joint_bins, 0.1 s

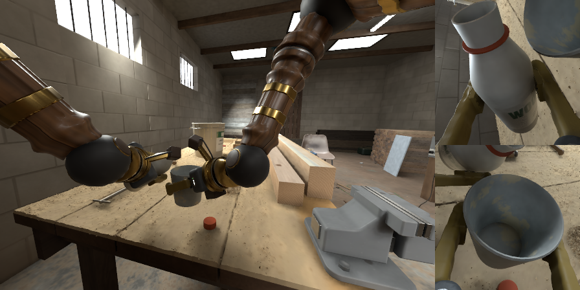R joints 121 21 20 123 -6 59 149, 540 -170 113, 88 20 -44, 22 -97 0, 86. L joints 114 -9 36 91 9 46 -95, 605 -97 149, 83 -43 -35, -50 -33 -80, 54. Torso joints 356. Camera 169 -46 278, 86 -49 -16, -50 -87 1

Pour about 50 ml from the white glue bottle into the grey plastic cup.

128 128 128 128 128 128 128 213 128 128 128 128 128 128 128 128 128
